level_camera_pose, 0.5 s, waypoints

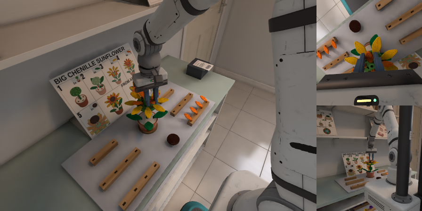R -18 432 450, 4 100 -7, -91 1 -42, 21. Base. Camera 644, 1 71 70, 100 -2 0
R495608362504600493409501458021 B500500500

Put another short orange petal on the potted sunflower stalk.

R496610363504600492409500458000
